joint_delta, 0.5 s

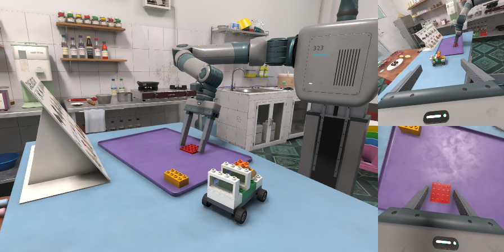R joints 88 62 -106 129 -124 70 74, 546 -312 861, 37 0 -93, 1 -100 0, 82. L joints 30 55 -2 106 -61 79 -54, 562 304 1109, 25 -90 -35, -97 -20 -17, 128. Torso joints 688. Base. Camera 1102 204 1135, -70 -67 -26, -69 72 1

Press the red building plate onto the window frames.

R500500500498501500499470 B500500500
